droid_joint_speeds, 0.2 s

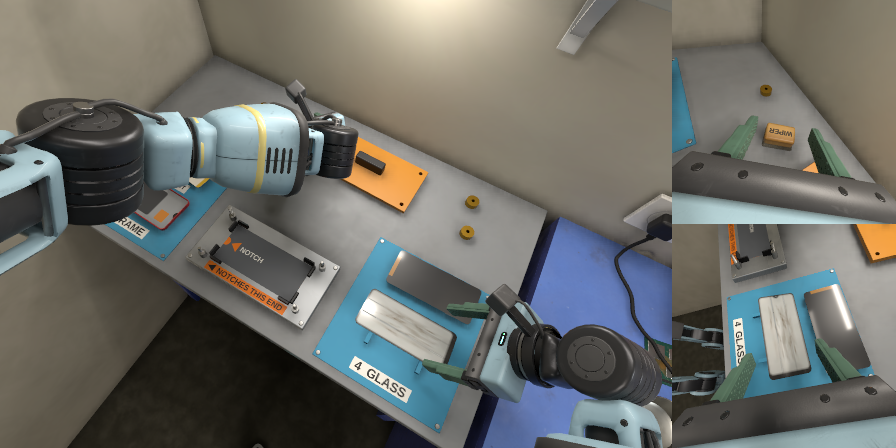R joints 51 3 -40 63 60 -83 108, 480 22 66, -16 55 -82, 97 25 -1, 83. L joints 67 30 -81 50 14 -74 -69, 603 474 60, 33 75 -58, 92 -40 0, 70. Torso joints 499. Base. Camera 276 80 624, 35 30 -89, 70 -71 4

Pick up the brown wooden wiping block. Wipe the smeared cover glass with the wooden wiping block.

[-0.05, -0.26, -0.11, -0.22, -0.16, 0.22, 0.03, 0.25, -0.07, -0.17, 0.00, -0.46, -0.04, 0.31, 0.02, 0.44, 0.000, 0.000, 0.000, 0.00]
